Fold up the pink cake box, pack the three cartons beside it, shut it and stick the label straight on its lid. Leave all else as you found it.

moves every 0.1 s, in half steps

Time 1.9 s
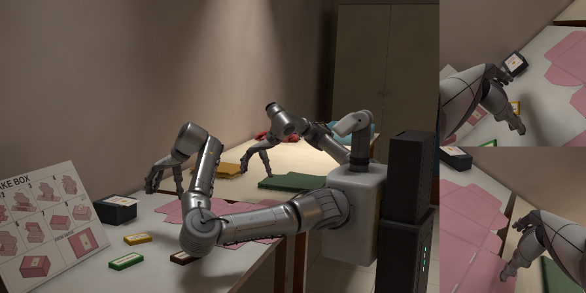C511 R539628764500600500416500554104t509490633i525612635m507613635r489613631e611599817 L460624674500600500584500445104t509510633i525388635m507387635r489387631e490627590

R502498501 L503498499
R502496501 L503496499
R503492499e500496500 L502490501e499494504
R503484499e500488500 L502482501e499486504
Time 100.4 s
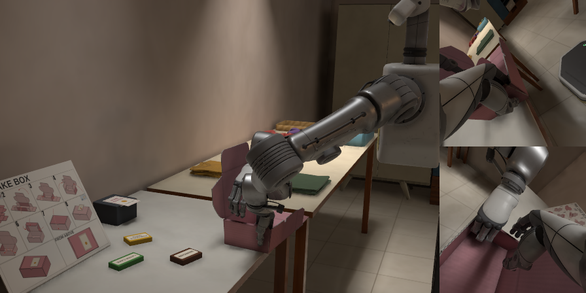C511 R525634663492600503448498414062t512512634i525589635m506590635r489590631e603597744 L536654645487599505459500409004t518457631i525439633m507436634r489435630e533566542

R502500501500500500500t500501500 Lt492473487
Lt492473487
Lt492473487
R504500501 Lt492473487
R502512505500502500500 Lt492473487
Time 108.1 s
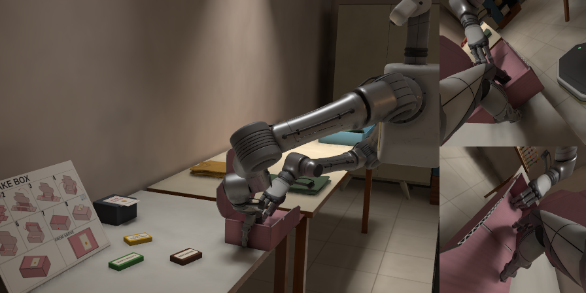C511 R545656709463592513452493413104t509490633i525613635m507613635r489614631e652605763 L528658657494600500452498412061t513485634i524404635m507412635r489414631e523562561

Li502510501m499506500
Rr499499500 Li502512501
R498500499 Li502514501
Li501516501m501499500
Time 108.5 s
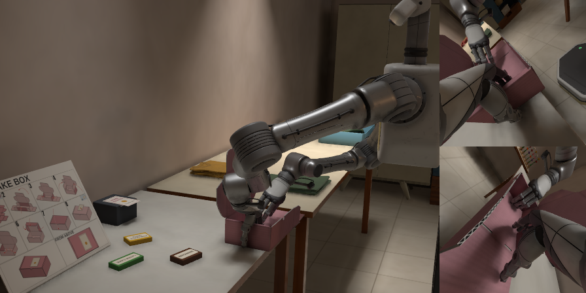C511 R545656709463592513452493413104t509490633i525613635m507613635r489614631e652605763 L528658657494600500453498412058t513485634i525404635m506418636r489414631e523562561

Li501518500m501497500
Rr500499500 Li501520500
Li501521500
R497498503500498500500 Li500522499
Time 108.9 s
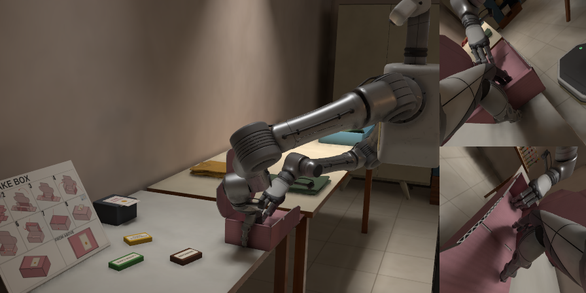C511 R545656709463592513452493413104t509490633i525613635m507613635r489613631e652605763 L528658658494600501453498412058t513484634i525406636m507415636r489414631e523562561

R493500512500494500500 Li500523499
R491500518502492501500 Li500524498
R494500517500494500500 Li500526498
R496498511500496500500 Li499527497
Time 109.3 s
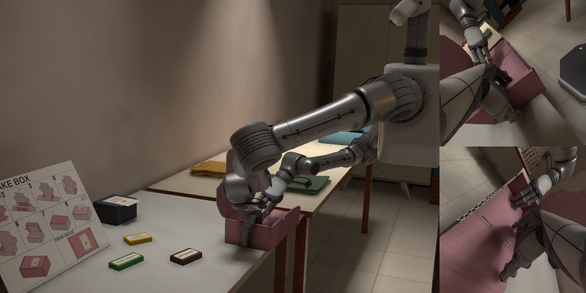C511 R544656713462592511456493411104t509490633i525613635m507613635r489613631e650601767 L529658658494600501453498412056t513484634i526410636m507415636r489414631e523563561

Rr499500501 Li499525497
R518496492497500492500
R553492478490498477500r499500501 Lt500499500i500505499
R575488477486498469500r499500500 Li500497501
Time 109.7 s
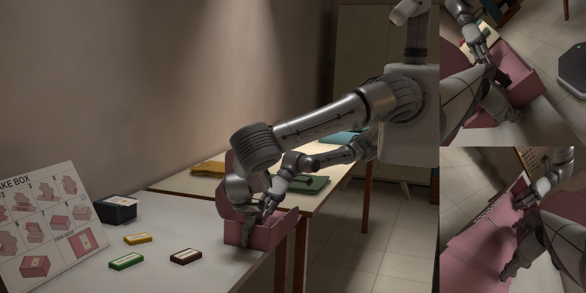C511 R549656711468595508457493410104t509490633i525613635m507613635r489613632e651598769 L528658657493600499452496412045t513485634i525434633m507413633r489414631e523563561

R576488491483498466500 Li501492502
R570490514485498466500r500500499 Li501489502m500501503
R561490536487498472500 Li501485502
R555494557491498479500e528442539 Li500483503m500502504
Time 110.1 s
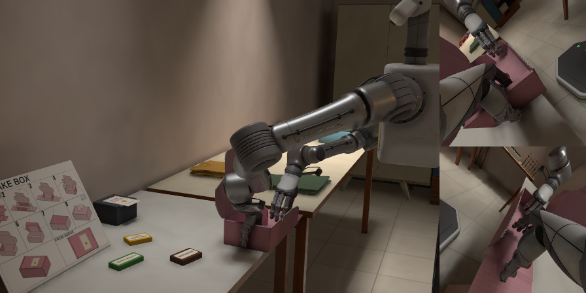C511 R565654713490599497456493410104t509490633i525613635m507613635r488613631e654588778 L528658657493600499452496412047t513484634i525430633m507413634r489414631e523563561

R551496579493498489500e542442535 Li500482503
R554496589 Li500481502
R562498585 Li500480502m500503503
R569496560 Li500480501
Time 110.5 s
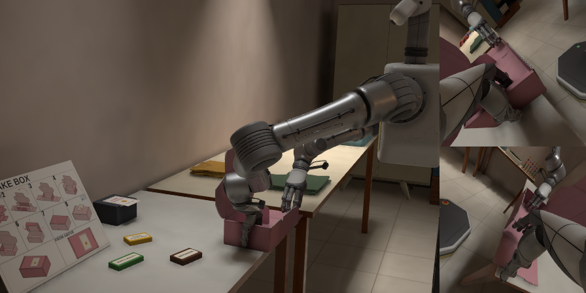C511 R577653731494600494457492410104t509490633i525613635m507613635r488613631e666575784 L528658657493600499452496412051t513484634i524421634m507413635r489414631e523562561

R583498523 Li501481501
R579500483 Li501482500
R562502449 Li501483500
R525504441
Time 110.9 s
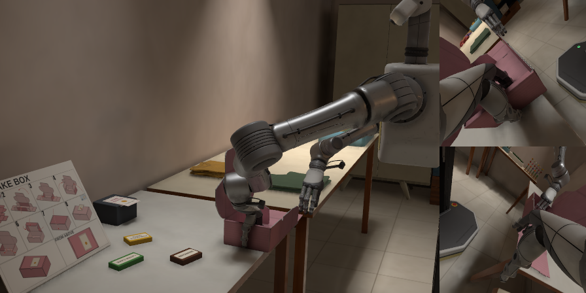C511 R592653731494600494457492410104t509490633i525613635m507613635r488613631e678569785 L528658657493600500452496412054t513484634i524413635m507414636r489414631e523562561

R483506455 Li502488500
R452506480 Li502490501m500503501
R434502500 Li502491501
R427498506501500498500 Li502492501
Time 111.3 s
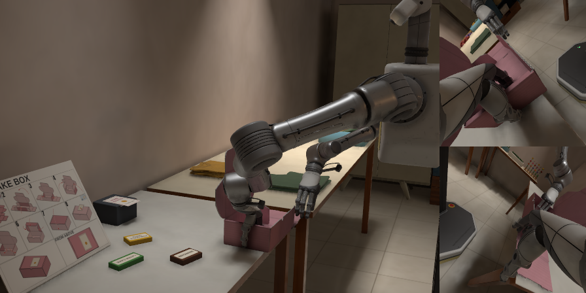C511 R585654724495600494457493410104t509490633i525613635m507613635r489613631e671576783 L528658657493600500452497412056t513484634i525410635m507414636r489414631e523562561

R426496498499500497500 Li502493500
R427496485r500501500 Li502494501m499503500
R426494476
R431494467501500498500 Li502495501
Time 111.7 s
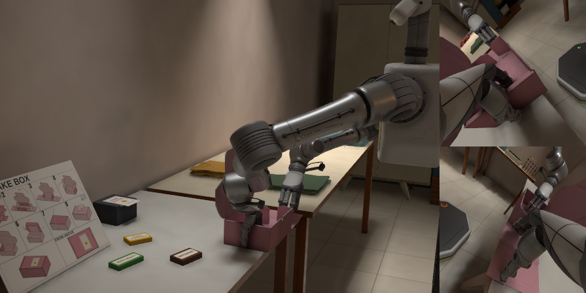C511 R570653722496600494457492410104t509490633i525613635m507613635r489613631e657582781 L528658657494600500452497412055t513484634i525410635m506416636r489414631e523562561

R442494456 Li501496501
R462496447 Li501497501m500500499
R487498439 Li501498501m500499499
R506498440 Li501499501
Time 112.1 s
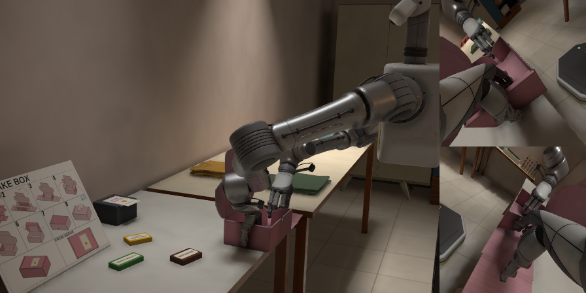C511 R561653711497600494457493410104t509490633i525611635m507612635r489614631e647588777 L528658657494600500452497412055t513484634i525410636m506416635r489414631e523562561

R518500451i500502499 Lm501498500
R521500467 Li501500501
R517500479i500503499 Li501501501
R509500486
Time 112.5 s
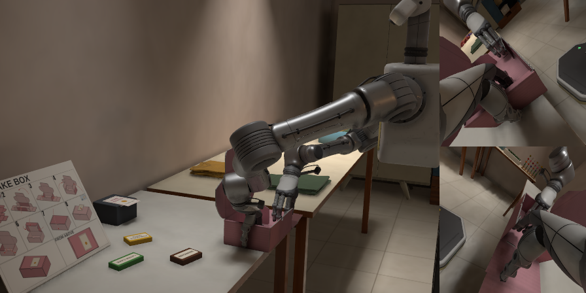C511 R565653704497600494457493410104t509490633i524609636m507613635r489614631e649591774 L528658657494600500452497412055t513484634i525411636m507415635r489414631e523562561

Ri501506498 Li501502501
R499480504499502502500r500499500 Li501503501
R492444521499504504500
R497428531497510507500t500501500i502503499 Li501503501
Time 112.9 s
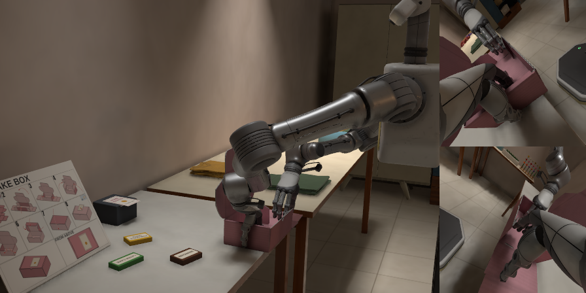C511 R564647705495600493455492411104t509490633i524613635m507613635r489613631e650589776 L528658657494600500452497412055t513484634i525411636m507415635r489414631e523562561

R510438530492520514500 Li501504500
R524464522490526520500i501501499m500499500 Li500505500
R532488518491530522500i500498500
R537506516493530523500i499498501r500499500 Li500506501
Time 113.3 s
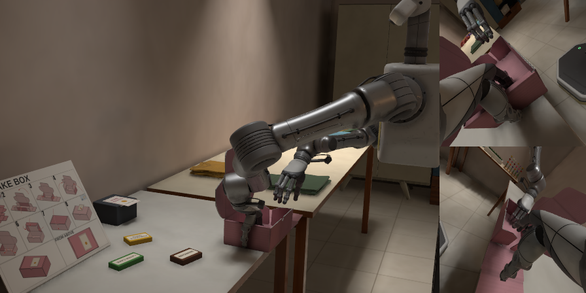C511 R568638711481598490442480421104t509491633i525610635m507612635r489613631e667588777 L529658657494600500453497412055t513484634i525412635m507415635r489414631e523562561

R537514514491530522500
R537516514491530522500t500501501m500499500 Li501506501
R539518515493532523500 Li501507501
R537520514493532523500i500499500
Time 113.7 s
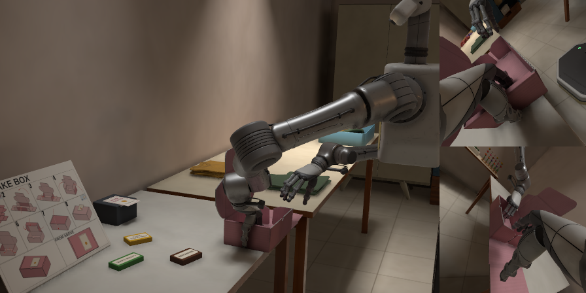C511 R574640714465593490432467435104t509491633i525611635m507611635r489612631e692596765 L529658657494600500453497412055t513485634i525412635m507415635r489414631e523562562

R536524512493530523500 Li500507501
R531530508493530523500t500499500r500499500 Li500508500
R526536504493532523500t500499500
R523540502493532523500t500501500m500499500 Lt500498501
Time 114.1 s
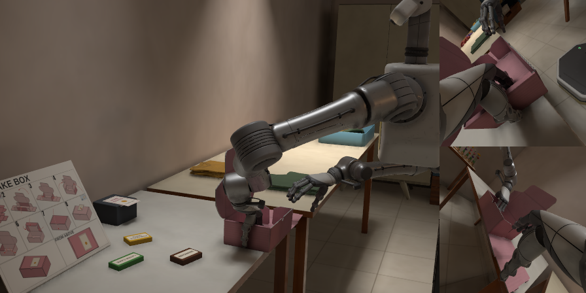C511 R581646716446584495426449456104t509491633i525610635m507611635r489611631e711605742 L529658657494600500453497412055t513485634i525413636m507415635r489414631e523562562

R523542500491532522500 Li501508500
R523542500491532522500i500499500m499500500 Li501509500
R522542500493532523500m500499500 Lt500498500
R522542498493532523500r500499500
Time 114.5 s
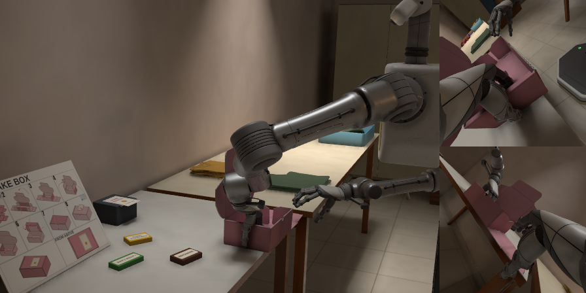C511 R585654717432573503428434477101t509493634i525609635m506610635r489611631e720610717 L529658657494600500453497412055t513485635i525412636m507415635r489414631e523562562

R522542498492532521500 Lt500498499i500510500
R522540500492530521500t500501500
R520540499493530523500 Li500511500
R518540498491532522500m500499500r500499500
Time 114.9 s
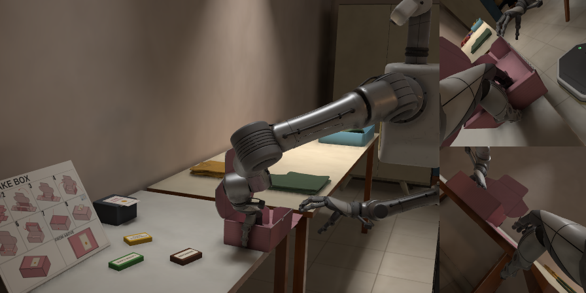C511 R590662718422561516438422497100t509493634i525609635m507610635r489610631e720613697 L529658657494600500453497412055t513485634i525412636m507415635r489414631e523562562

R518540498492532521500e480514441 Li500512500
R518538498492530521500i500499500e475514454 Lt500497500
R517536500492528521500e470516456
R513528501494522515500 Li500512499
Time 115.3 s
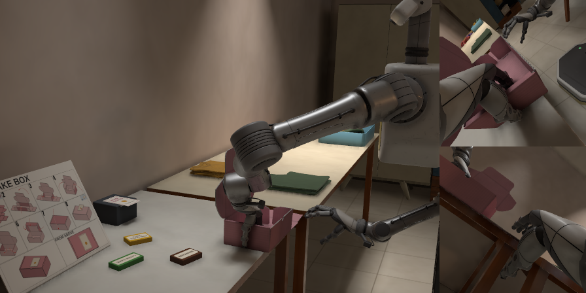C511 R594670718419549530453413515099t509494634i525608635m507609635r489609631e715616686 L529658657494600500453497412055t513485634i525413636m507415635r489414631e523562562

R506516500497512507500 Li500513499
R501506498
hold
R500500500500500500500
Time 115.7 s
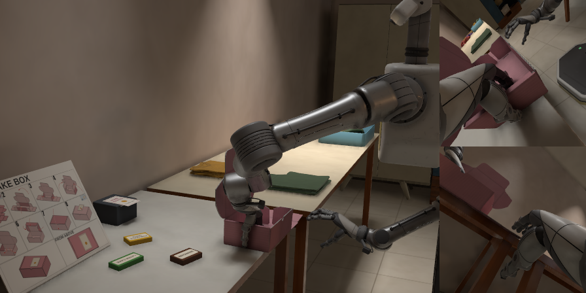C511 R595672719419547534457412518099t509494634i525608635m507609635r489609631e713617684 L529658657494600500453497412055t513485634i525413635m507415635r489414631e523562562

Lt501497499i500514499
hold
R488516504 Lt501496500
R469548509500498500500 Li500514499
R456552515 Li500515499
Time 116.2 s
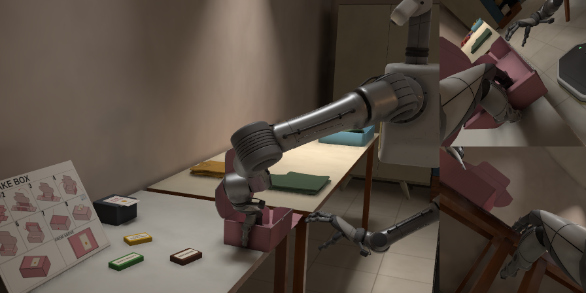C511 R592677720418547534457412518099t509494634i525608635m507609635r489609631e708620686 L529658657494600500453497412055t513485634i525413635m507415635r489414631e523562562

R458522520
R470482516
R486446508501498498500
R493434506503492497500t500501500i500499500r500498500 Li500516499
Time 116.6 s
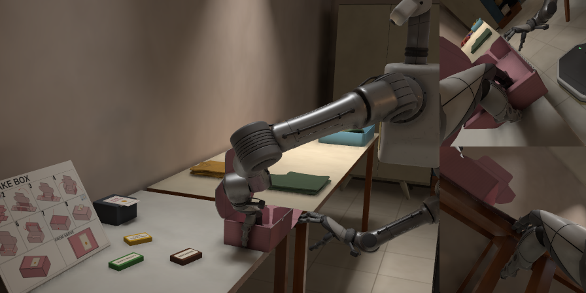C511 R585675723418547533457412518099t509494634i525608635m507608635r489609631e705622688 L529658658494600500453497412055t513485634i525413635m507415635r489414631e523562562

R494438511506484496500t500508501i500495501m500498500 Lt501495500
R491446514508476495500t500520502i500489502m500495500r500495500
R487450512509468493500t501534501i499481502m500490500 Li500517498
R485452507512466492500t501531498i499482500m500491499r500495500
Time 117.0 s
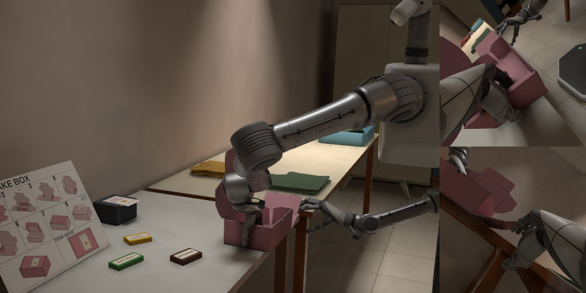C511 R583663725416549521450413505069t512513636i524596637m506601636r489605631e712618699 L529658657494600500453497412054t513484634i525413635m507415635r489414631e523562562

R484448498512466492500t501531493i499481498m500489499
R481446488512464492500t498487499i501501498m500492500r500487500
R478446485512464492500t496475501i501510499m500498501r500492500 Li499517498
R476452480512464490500t497483502i501503500m500492501r500487500 Lt501495499i499515499
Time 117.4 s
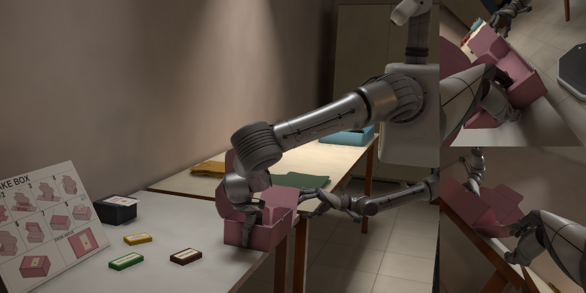C511 R579652723416554504446417484054t513519634i524588636m507589635r489594631e714613720 L529658657494600500453497412053t513484634i525416635m507415635r489414631e523562562

R471456474511464489500t499494500i501500500m500496500r500495500
R469460469510464491500t500497500i501502500m500501500r499500500 Li499513499
R470464467512464492500t499495500i501508500m500508500r500505500 Li499512499
R470470467512464492500t500499500i500504500m500504500r500501500
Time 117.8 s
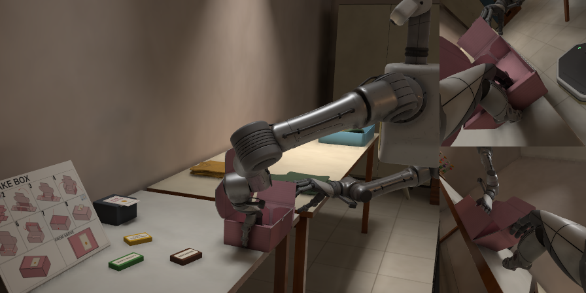C511 R573644716421560488447424462062t512511634i525590636m507589636r489591631e707607743 L529658658494600499453497412053t513485634i525417635m507415635r489414631e523562562

R469478469510464491500t500500499i500503500m500502500r500501500 Lt501494500i499511500
R469484469510464491500t500502500i500499500m500498500r500498500
R471486470510466491500t500507499i500496499m500496499r500498500 Li499510500
R477490476509474493500t501517498i499490499m500493499 Lt501494500
